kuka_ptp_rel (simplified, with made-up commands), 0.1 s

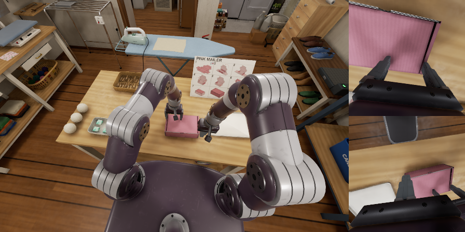R joints -11 8 49 103 24 20 -14, 349 -98 161, -1 14 -99, -4 99 14, 0. L joints -15 48 26 76 -2 29 20, 488 78 81, 1 2 -100, -5 100 2, 85. Torso joints 827. Base. Camera 7 11 849, 54 7 -84, 13 -99 0

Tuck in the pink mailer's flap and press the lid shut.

R: GRIP(0.2)
L: GRIP(85.3)
